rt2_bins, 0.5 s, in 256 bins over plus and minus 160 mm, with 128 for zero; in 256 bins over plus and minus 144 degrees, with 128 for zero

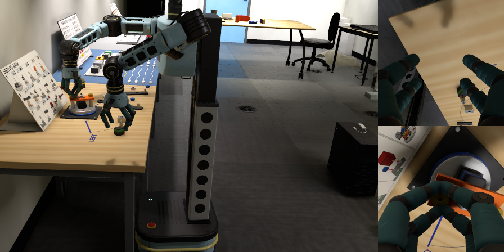R 522 -26 99, 0 0 -100, -82 -58 0, 0, tips 19 -4 129, 19 4 129, -19 5 130, -19 -3 129. L 280 438 136, -6 -17 -98, 94 -34 0, 54, tips 19 35 131, 19 -35 131, -19 -35 131, -19 35 131. Base. Camera 201 1788 674, -12 -92 -37, -99 11 6

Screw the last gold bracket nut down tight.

0 128 128 127 128 128 72 255 128 128 128 128 128 128 128 128 128 128 128 128 128 128 128 128 128 128 131 128 128 128 128 128 128 128 128 128 128 128 128 128 128 128
